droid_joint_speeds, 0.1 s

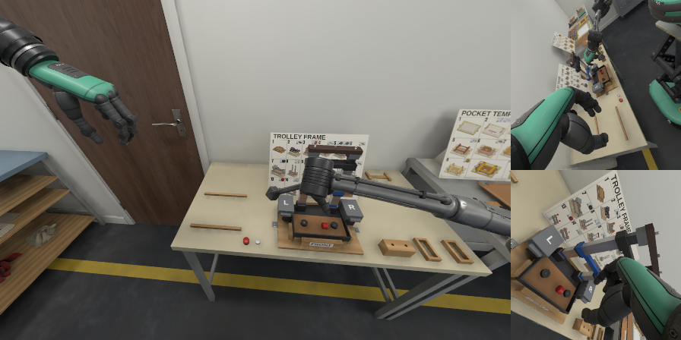R joints 78 42 -84 119 33 -104 61, 471 -162 990, 1 -47 -88, 100 -1 1, 32, tips 15 12 125, 15 73 125, 6 43 75, -10 40 66, -22 39 59. L joints 71 69 -31 93 117 -106 -47, 408 335 1211, 0 0 -100, -17 99 0, 38, tips 15 -20 125, 24 -73 125, 7 -74 126, -10 -40 66, -21 -39 60. Torso joints 306. Base. Head 5 35. Camera 116 8 1374, 78 7 -62, 9 -100 -1

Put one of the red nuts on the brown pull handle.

[-0.14, -0.47, -0.57, -0.65, -0.48, 0.06, -0.07, 0.79, 0.000, 0.030, 0.000, 0.000, 0.000, 0.000, 0.000, 0.000, 0.000, 0.000, 0.000, 0.000, 0.000, 0.000, 0.000, 0.03, -0.01, 0.00, -0.01, 0.00, -0.02, 0.01, 0.60, 0.000, 0.000, 0.000, 0.000, 0.000, 0.000, 0.000, 0.000, 0.000, 0.000, 0.000, 0.000, 0.000, 0.000, 0.000, -0.009, 0.000, 0.000, 0.00, 0.00, 0.00]
